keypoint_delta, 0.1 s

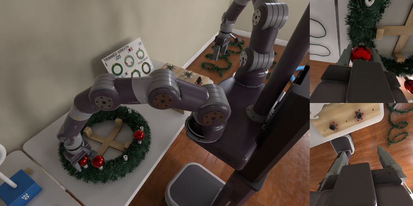R 405 586 1038, 0 100 0, 67 0 74, 94. L -319 781 411, 0 100 -1, 56 1 83, 56. Base. Camera 1652, 0 70 72, 100 0 0

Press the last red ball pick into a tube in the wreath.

R500500500 L499501497497499496507501513
